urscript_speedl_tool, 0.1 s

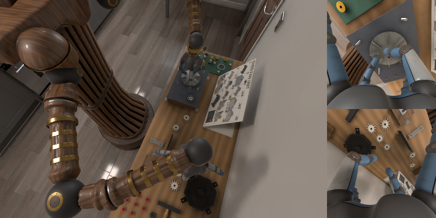R 97 799 91, 0 100 0, 31 0 95, 44, tips 0 -32 179, 146 0 157, 0 32 179, -146 0 157. L 158 950 693, 0 100 2, 100 0 -5, 27, tips 0 22 178, 145 0 158, 0 -24 179, -143 0 160. Base. Camera 1938, -2 91 41, 100 2 0

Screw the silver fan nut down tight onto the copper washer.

speedl(in_tool([-0.001, -0.012, 0.005, 0.00, 0.00, 0.00]), a=5) # right
rq_move(198) # right
set_thumb([0.000, 0.000, 0.000]) # right
set_index([0.000, 0.000, 0.000]) # right
set_middle([0.000, 0.000, 0.000]) # right
set_ring([0.000, 0.000, 0.000]) # right
speedl(in_tool([0.011, 0.080, 0.002, 0.01, 0.05, -0.49]), a=5) # left
rq_move(216) # left
set_thumb([0.000, 0.009, 0.000]) # left
set_index([0.000, 0.000, 0.000]) # left
set_middle([0.000, 0.000, 0.000]) # left
set_ring([0.000, 0.000, 0.000]) # left
set_base([0.001, -0.004, -0.04])
